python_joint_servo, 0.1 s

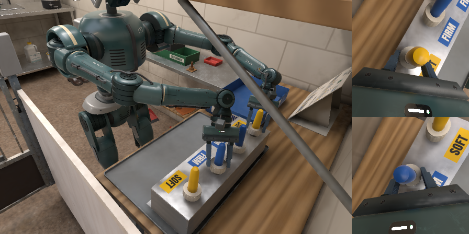R joints 85 -2 -96 50 -122 90 104, 629 -61 148, 35 -41 -84, -76 -64 0, 53. L joints 82 36 -88 55 -65 66 -61, 631 210 144, 16 -51 -84, -95 -30 0, 53. Torso joints 468. Base. Camera 844 -550 690, -52 62 -58, 75 67 5
right.servo_j([1.485, -0.038, -1.683, 0.866, -2.124, 1.566, 1.820])
right.gripper.move(0.053)
left.servo_j([1.425, 0.627, -1.541, 0.958, -1.140, 1.149, -1.071])
left.gripper.move(0.053)
torso.move(0.468)
base.move(0.000, 0.000, 0.000)

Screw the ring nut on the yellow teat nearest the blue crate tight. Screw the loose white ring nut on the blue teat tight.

right.servo_j([1.484, -0.047, -1.677, 0.847, -2.118, 1.576, 1.841])
right.gripper.move(0.068)
left.servo_j([1.422, 0.616, -1.531, 0.929, -1.132, 1.170, -1.124])
left.gripper.move(0.068)
